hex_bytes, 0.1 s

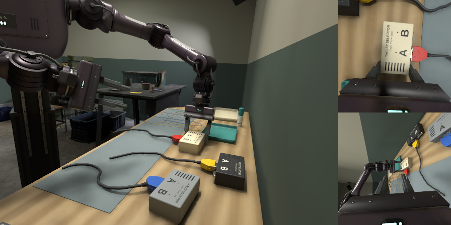R -117 93 507, 82 30 49, -13 93 -35, 36. L 118 276 710, -10 97 -24, -92 -1 38, 70. Camera 299, 1 25 97, 100 -5 0

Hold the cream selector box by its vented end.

800800800800800800AC184680374280680A80374E
